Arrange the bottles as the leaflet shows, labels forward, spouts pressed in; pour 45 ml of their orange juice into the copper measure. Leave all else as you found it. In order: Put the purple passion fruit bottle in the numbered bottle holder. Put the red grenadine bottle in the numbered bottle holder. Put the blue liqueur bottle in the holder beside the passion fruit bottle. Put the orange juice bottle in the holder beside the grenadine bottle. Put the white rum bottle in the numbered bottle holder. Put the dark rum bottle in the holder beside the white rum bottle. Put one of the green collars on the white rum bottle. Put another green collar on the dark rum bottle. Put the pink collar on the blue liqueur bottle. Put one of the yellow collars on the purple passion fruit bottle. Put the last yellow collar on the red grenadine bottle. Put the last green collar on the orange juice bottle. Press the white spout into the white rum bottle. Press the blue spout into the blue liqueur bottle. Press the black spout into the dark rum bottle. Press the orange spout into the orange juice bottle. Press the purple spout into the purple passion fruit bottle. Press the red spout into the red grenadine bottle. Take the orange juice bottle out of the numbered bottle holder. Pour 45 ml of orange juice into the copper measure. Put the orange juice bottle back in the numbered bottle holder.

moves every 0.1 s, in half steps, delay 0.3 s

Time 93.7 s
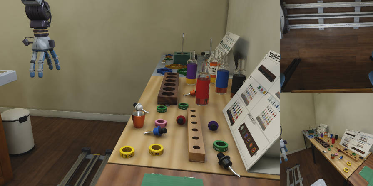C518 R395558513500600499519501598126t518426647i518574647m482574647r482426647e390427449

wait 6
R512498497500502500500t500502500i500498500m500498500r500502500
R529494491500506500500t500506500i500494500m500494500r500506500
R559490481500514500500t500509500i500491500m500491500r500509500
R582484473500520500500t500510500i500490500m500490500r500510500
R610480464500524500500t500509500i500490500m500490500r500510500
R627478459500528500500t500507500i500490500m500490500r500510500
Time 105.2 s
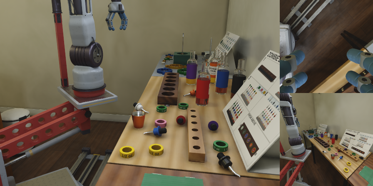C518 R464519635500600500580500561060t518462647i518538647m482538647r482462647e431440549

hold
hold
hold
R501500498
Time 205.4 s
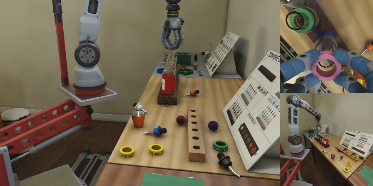C518 R542541576500600500571500429017t520484645i518517645m482517645r482483645e456443563

R510506503495500531500i503474488m503474488r503525489
R513512502493500540500i503474488m503474488r503525489
R512512501493500540500t498518491i503474488m503475488r503525489
R504510501497500528500t498519491i503473487m503473487r503526488
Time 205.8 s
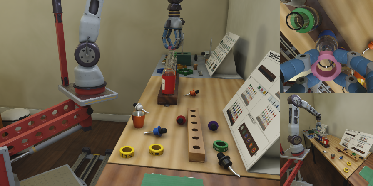C518 R543541576490599498570506429018t520484646i518517646m482517645r482483645e463444564

R497506500t497518491i503474488m503475488r503524489
R491500499501500498500i503475488m503475488r503524489
R491502499500500493500i503475488m503475488r503524489
R491502499501500481500i503474488m503474488r503525489
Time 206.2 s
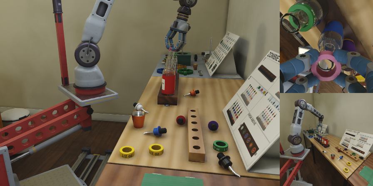C518 R543543577471596496568518429018t520484646i518517646m482517645r482483645e475449566

R494506498504500471500t498519491i503473487m503473487r503526488
R494504498505500462500t498521490i503471486m503471486r503528487
R494506498505500462500t498524488i503467483m503467483r503532484
R494504501503500475500t498526486i503464480m503464479r503535481
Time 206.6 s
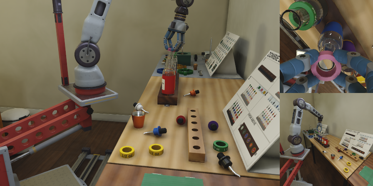C518 R542544576482598497570510429018t519483646i518517645m482517645r482483645e467446565

R497502500t497527485i503463478m503463478r503536479
Rt497524487i503466481m503466481r503533482
Rt497518491i503474488m503474487r503525488
Ri503474487m503474487r503525488
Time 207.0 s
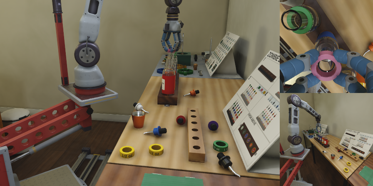C518 R542545576500600500571500429017t520484645i518517645m482516645r482483645e457443563

R500504500t498519491i503473487m503473487r503526488
R500512500t498520490i503472486m503472486r503527487
R500526500i503472487m503472486r503527487
R500540500i503472487m503472486r503527487
R500544500i503472487m503472486r503527487
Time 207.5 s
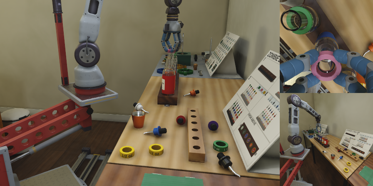C518 R542546576500600500571500429018t520483645i518517645m482517645r482483645e457443563

R500536500i504472486m503472486r504527487
R500520500t499511496i502485495m502485495r502514495
Rt500500501i500499500m500499500r500501500
R500502500t500499500i500501500m500501500r500499500
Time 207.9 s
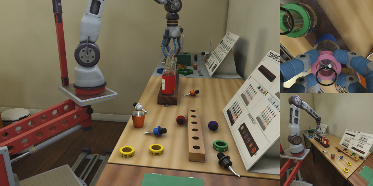C518 R542553576500600500571500429018t520483645i518517645m482517645r482483645e461444564

hold
Rt499499499m500500499r500500499
Ri500501500m500501500r500499500
Rt499497500i500502500m500502500r500498500
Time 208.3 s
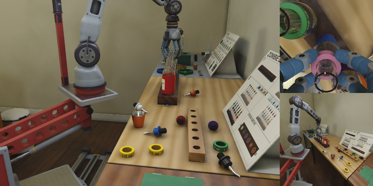C518 R542554576500600500571500429022t520481646i518519646m482519646r482481646e462444564

Ri500503500m500503500r500498500
Rr500498500
Rm500501500
Rm500501500
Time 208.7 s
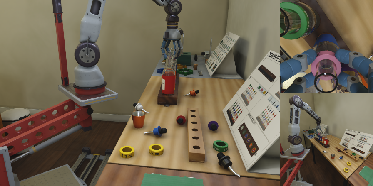C518 R542554576500600500571500429027t519479646i518521646m482521646r482479646e462444564

Rt500499500m500501500
Rt500499501i500501501m500502501r500499501
Rt500499501r500498501
Rt499499501
R500496500t499498500i500502500m500502500r500498500
R500478500t500494500i500505500m500505500r500495500
R500456497t500495500i500505500m500505500r500495500
R497430488501498498500
R492416470
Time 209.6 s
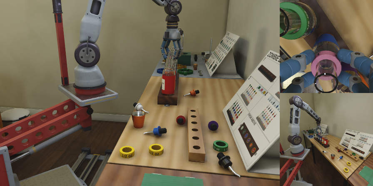C518 R542554576500600500571500429033t518476647i518524647m482524647r482476646e461444564

R484430434500494500500
R478460402499492502500
R471480380499492502500
R469484376500492500500
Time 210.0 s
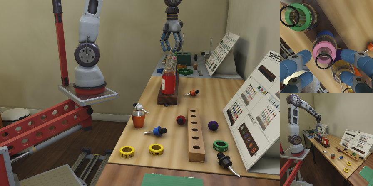C518 R541540572501600500572500430041t518471647i518529647m482529647r482471646e452442561

R470488374498490499500
R472494376497490500500
R472502376497492500500
R475510375497494500500
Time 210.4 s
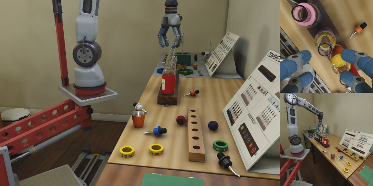C518 R535535549501600501576500435041t518471647i518529647m482529647r482471646e446441557

R476520376497494500500
R478528377497494500500
R478534377
R478540377499496502500
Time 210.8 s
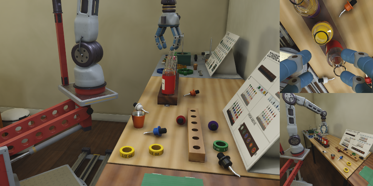C518 R530536524501600501579500439041t518471647i518529647m482529647r482471646e447441554

R481544377499496502500
R481546377497496500500
R480546379497496500500
R480546379
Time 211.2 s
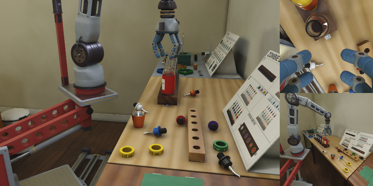C518 R526542500500600501581500441041t518471647i518529647m482529647r482471646e454443545

R482546378497496500500
R482546378
R480546379497496500500
R478546380
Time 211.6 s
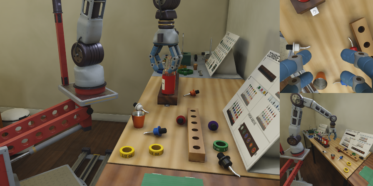C518 R522551475500600501582500443041t518471647i518529647m482529647r482471646e461448531

R480548381498496499500
R480548381498494499500
R477550382497492500500
R475552385499490502500
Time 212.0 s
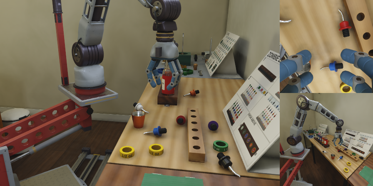C518 R518560451500600500584500445041t518471647i518529647m482529647r482471646e467456515

R474554387499488502500
R476554391498488499500
R480544411498490499500
R486532438498492499500
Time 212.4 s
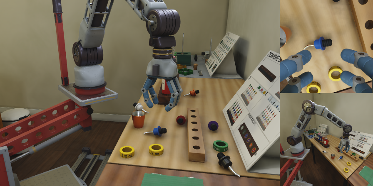C518 R514570427500600501587501451041t518471647i518529647m482529647r482471646e470468497

R492516470
R498506489
hold
hold
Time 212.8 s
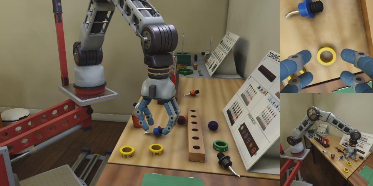C518 R510579411501600501590500457041t518471647i518529647m482529647r482471646e470478487

hold
R500518500
R499538502
R497558500
R498562499499500502500
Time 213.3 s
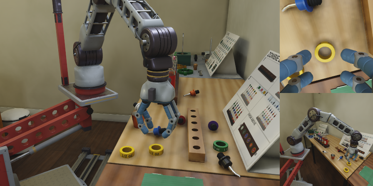C518 R510579410501600500590499457041t518471647i518529647m482529647r482471646e470478487

R500558500
R502540501
R500520500
hold
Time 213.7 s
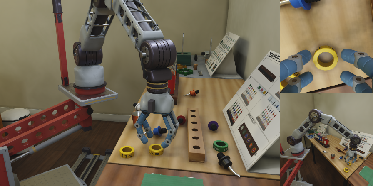C518 R510590410500600500590500457041t518471647i518529647m482529647r482471646e472483484

hold
Rt500502500i500498500m500498500r500502500
Rt500506500i500494500m500494500r500505500
Rt500509500i500491500m500491500r500508500
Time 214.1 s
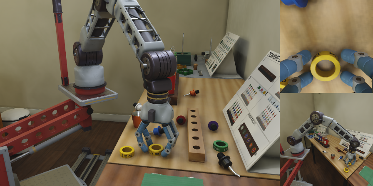C518 R510594411500600500590500457041t518471647i518529647m482529647r482471646e473484483

Ri500489500m500489500r500510500
Rt500505500i500494500m500494500r500505500
Rt500501500i500496500m500499500r500501500
Rt500514495i500482492m500481492r500518493
Rt500526488i500465481m500464481r500535482
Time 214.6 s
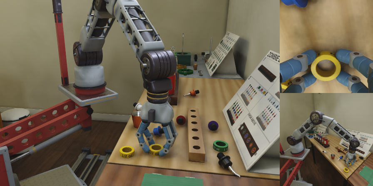C518 R510594410500600500590500457024t518480647i518519647m482520647r482479647e473484483

Rt500524488
Rt499518491i500474487m500474487r500528487
Rt498516493i500476489m500475489r500526488
Rt498515494m500476489
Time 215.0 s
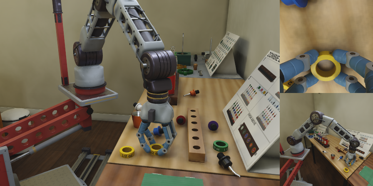C518 R510594410500600500590500457016t520484646i518516645m482516646r482481646e473484483

hold
Rr500525489
R500482507t499515493i500477489m500477489r500524489
R499450522i500478490m500478490r500524490
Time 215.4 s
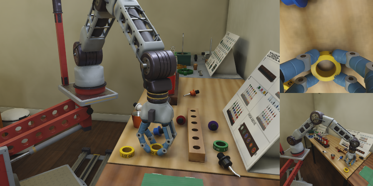C518 R510594410500600500590500457016t519484646i518516646m482516646r482482646e473484483

R496428549
R494432582
R492440606i501477489r501525489
R492444613t498516493i501475488m501475488r501526488
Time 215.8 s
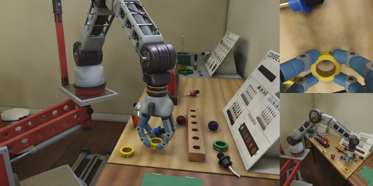C518 R509586415500600500590500457016t520484645i518516646m482516646r482482646e471477488

R492444613t498519491i501471485m501472486r501530485
R492446613t498521490i501468483m501469484r501533483
R495444615t498522489i501467482m501467482r501534482
R498444615t498519491i501470485m501470485r501530485
